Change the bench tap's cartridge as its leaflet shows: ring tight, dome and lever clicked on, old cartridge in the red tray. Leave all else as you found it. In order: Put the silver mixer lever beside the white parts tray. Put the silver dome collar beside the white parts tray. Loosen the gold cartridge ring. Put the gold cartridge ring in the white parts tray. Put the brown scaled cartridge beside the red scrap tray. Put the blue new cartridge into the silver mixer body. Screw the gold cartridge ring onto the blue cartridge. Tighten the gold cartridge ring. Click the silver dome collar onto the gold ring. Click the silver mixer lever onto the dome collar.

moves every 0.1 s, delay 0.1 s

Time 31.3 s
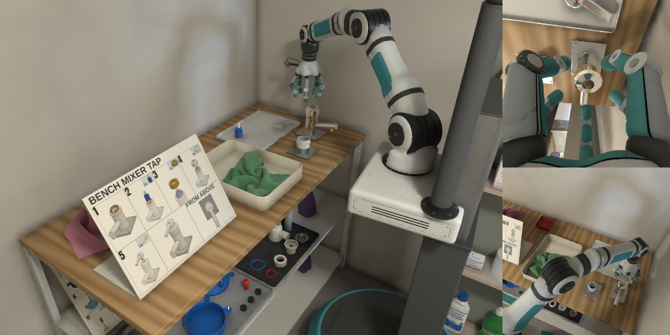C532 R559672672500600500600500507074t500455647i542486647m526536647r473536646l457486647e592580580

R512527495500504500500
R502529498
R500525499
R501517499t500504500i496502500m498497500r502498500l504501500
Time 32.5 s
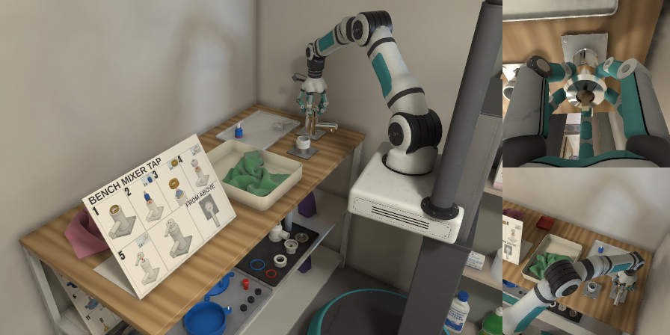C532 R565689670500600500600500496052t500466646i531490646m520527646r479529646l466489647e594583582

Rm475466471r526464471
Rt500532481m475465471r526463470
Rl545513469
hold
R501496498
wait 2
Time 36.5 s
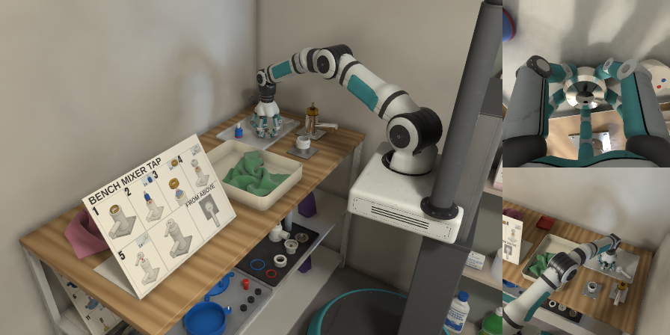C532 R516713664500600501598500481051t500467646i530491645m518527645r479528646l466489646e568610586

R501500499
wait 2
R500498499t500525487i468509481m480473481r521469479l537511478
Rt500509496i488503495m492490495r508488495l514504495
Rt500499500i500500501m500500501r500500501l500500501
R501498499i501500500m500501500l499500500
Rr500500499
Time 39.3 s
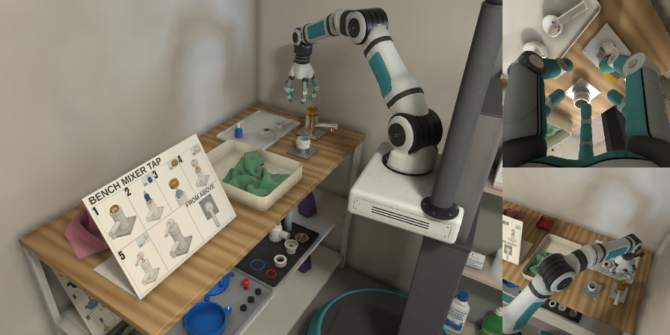C532 R557673669500600500561500421067t500458646i539487646m524534646r475534646l460487647e593578578

R523523502
R508529500500501499500
R501528499
R500521499t500501500i499501500m500499500r501499500l502501500
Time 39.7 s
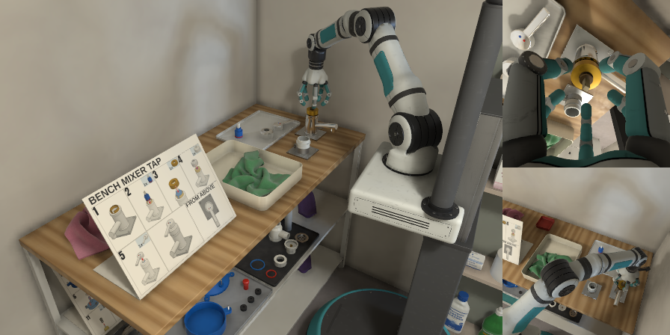C532 R565683670500600500555500416067t500458646i539487646m524534646r475534646l460487647e594581581

R500512498t500505500i495502500m497496500r503496500l506502500
R500506498t500508500i492503500m495493500r505493500l509503500
Rt500510500i490503500m494491500r506491500l511503500
Rt500505500i496501500m497496500r503496500l502501499
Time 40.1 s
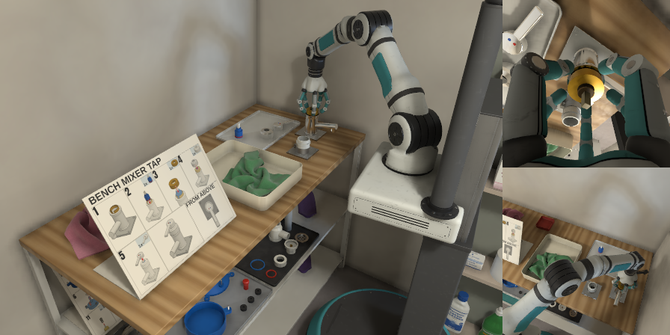C532 R565689670500600500555500416057t500464646i534489646m521530646r479530646l466489647e594582582

Rt500510497i486505495m492488495r509488495l515505494
Rt500520490i472509485m483477485r518476484l529510483
Rt500530482i460513471m475466471r525465470l542514470
Rt500529482i461513471r525465470
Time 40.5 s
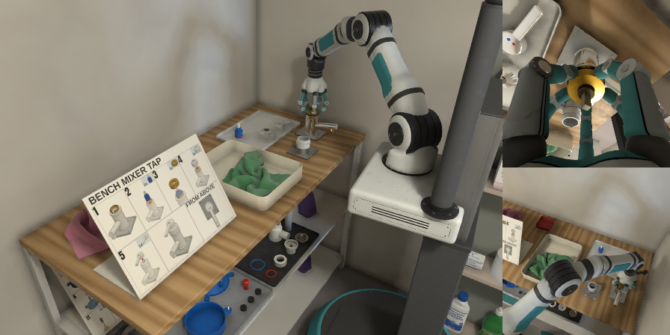C532 R565689670500600500555500416045t500470645i528491645m518525645r482525646l471490645e594582582

hold
R501497499
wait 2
R501497499501494500500
R501497499501485500500
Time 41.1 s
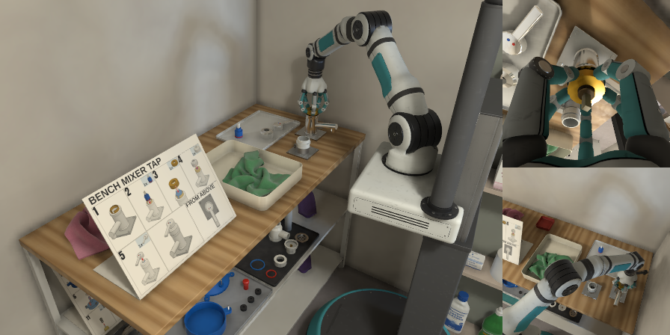C532 R565689670500600500557500418044t500471644i528491645m518524645r481525645l471491645e594582582

R501497499500473500500
R501497499500461500500t500527484r526467471
R501497499500452500500
R501497499500447500500
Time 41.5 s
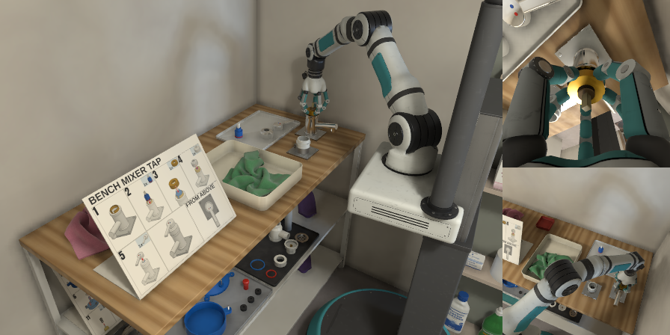C532 R565689670500600500591500458044t500471644i528491645m518524645r481525645l471490645e594582582

R501497499500445500500
R501497499501445500500
R501497499501445500500
R501497499500445500500
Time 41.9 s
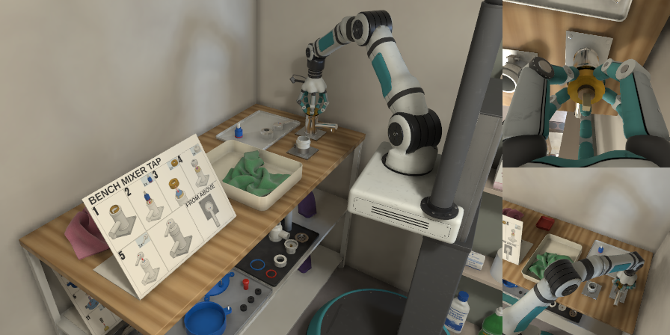C532 R565689670500600500594500535044t500471644i528491645m518524645r481525645l472490645e594582582

R501497499500444500500
R501497499500444500500
R501497499500445500500
R501497499500445500500
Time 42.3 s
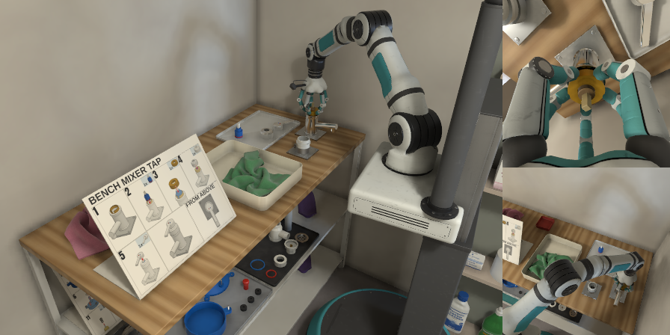C532 R565689670500600500539500592044t500471644i528491645m518524645r482525645l472491645e594582582

R501497499500445500500
R501497499500445500500m474468472r527467471
R501497499500445500500
R501497499500445500500
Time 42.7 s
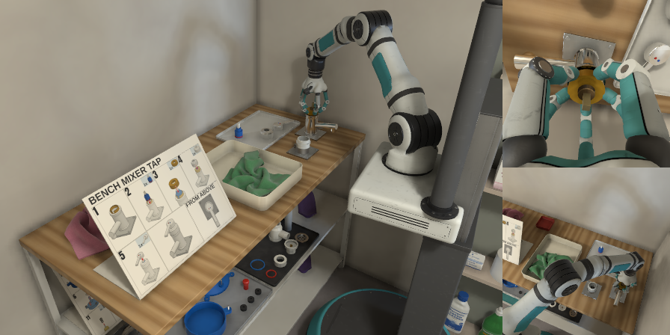C532 R565689670500600500461500592044t500471644i528491645m518524645r482525645l472491645e594582582

R501497499500446500500
R501497499500446500500
R501497499501445500500
R501497499501445500500
